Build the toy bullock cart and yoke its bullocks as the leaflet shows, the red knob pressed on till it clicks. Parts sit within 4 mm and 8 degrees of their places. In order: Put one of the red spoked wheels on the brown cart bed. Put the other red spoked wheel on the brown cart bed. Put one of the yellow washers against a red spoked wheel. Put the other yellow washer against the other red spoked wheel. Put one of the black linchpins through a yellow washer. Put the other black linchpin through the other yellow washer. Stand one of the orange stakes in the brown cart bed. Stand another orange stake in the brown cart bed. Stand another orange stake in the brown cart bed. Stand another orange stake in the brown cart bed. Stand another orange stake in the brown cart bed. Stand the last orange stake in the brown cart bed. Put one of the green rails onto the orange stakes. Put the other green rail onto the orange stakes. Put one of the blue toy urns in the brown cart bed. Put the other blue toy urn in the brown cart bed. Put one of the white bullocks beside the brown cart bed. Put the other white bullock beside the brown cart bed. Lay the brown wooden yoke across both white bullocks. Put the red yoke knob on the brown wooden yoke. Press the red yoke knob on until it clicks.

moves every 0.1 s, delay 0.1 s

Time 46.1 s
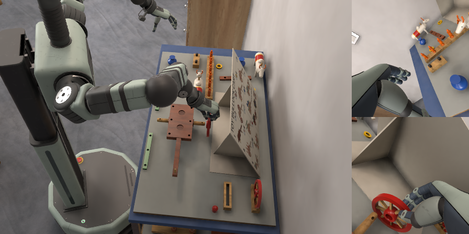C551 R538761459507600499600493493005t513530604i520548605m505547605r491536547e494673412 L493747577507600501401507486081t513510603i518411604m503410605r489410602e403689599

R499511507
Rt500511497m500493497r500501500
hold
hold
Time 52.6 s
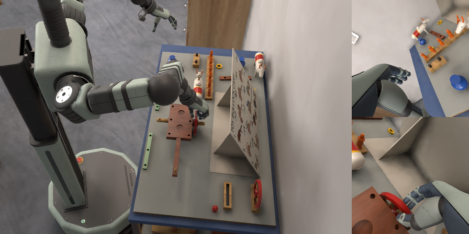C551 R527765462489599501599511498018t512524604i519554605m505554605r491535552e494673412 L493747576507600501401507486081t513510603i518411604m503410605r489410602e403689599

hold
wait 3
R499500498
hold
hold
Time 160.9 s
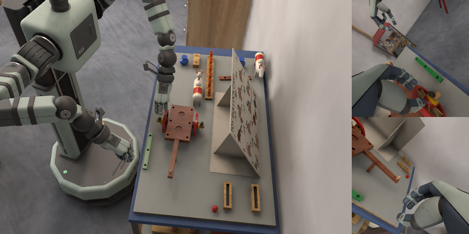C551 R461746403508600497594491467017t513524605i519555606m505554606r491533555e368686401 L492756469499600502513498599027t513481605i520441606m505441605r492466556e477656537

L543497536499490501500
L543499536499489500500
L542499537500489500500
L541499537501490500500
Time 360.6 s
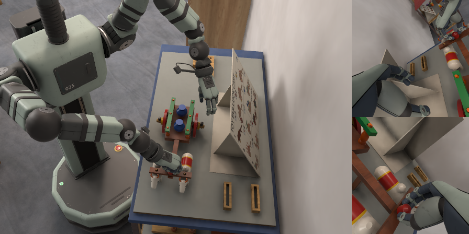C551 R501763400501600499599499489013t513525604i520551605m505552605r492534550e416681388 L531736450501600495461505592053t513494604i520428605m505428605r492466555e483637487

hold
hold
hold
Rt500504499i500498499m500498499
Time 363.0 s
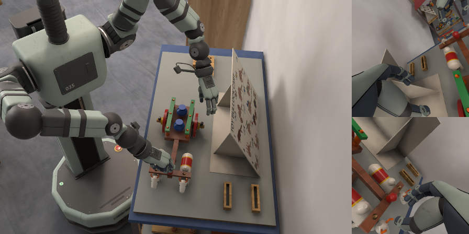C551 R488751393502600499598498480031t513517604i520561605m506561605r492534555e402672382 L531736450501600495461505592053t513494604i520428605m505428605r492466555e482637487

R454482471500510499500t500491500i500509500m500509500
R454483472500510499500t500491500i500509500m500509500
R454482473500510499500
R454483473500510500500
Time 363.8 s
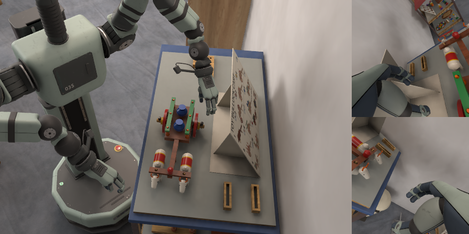C551 R451737370505600498588494453052t513507605i520572605m506571605r492534555e362666376 L531736450501600495461505592053t513494604i520428605m505428605r492466555e483637487

R476491487500505500500
R488495493
R496498498
hold
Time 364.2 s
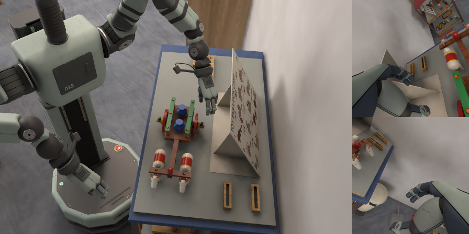C551 R444735367505600497586494450052t513507605i520572605m506571605r492534555e355666377 L531736450501600495461505592053t513494604i520428605m505428605r492466555e483637487

hold
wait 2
R500499502
hold
hold
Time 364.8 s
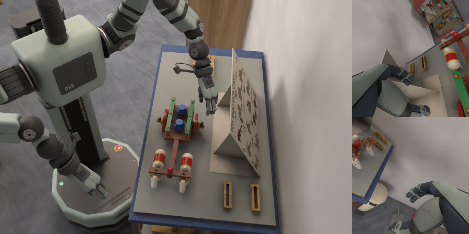C551 R444735367505600497586495450052t513507605i520572605m506571605r492534555e356666377 L531736450501600495461505592053t513494604i520428605m505428605r492466555e483637487

hold
hold
hold
hold
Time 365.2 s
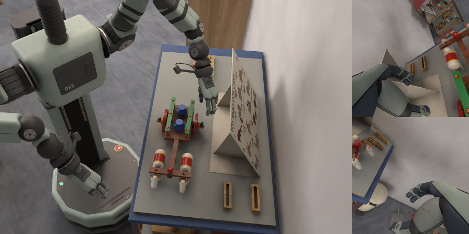C551 R444735367505600497586495450052t513507605i520572605m506571605r492534555e356666377 L531736450501600495461505592053t513494604i520428605m505428605r492466555e483637487

hold
hold
hold
hold
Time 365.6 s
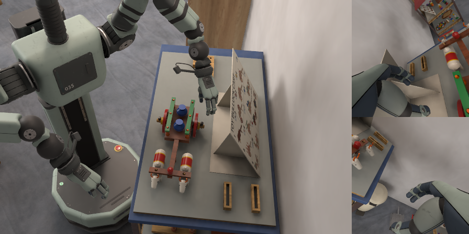C551 R444735367505600497586495450052t513507605i520572605m506571605r492534555e356666377 L531736450501600495461505592053t513494604i520428605m505428605r492466555e483637487

done
